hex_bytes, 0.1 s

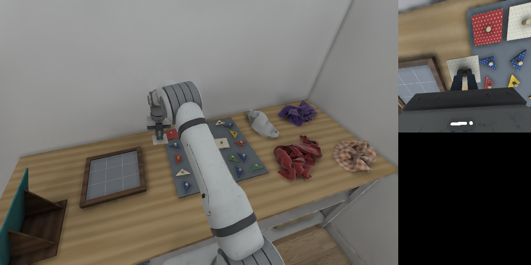R -202 686 696, -8 100 -6, 97 9 22, 11. Base. Camera 1577, 0 68 73, 100 0 0

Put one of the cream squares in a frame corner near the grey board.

7D46E58177E2812802FFF800800800
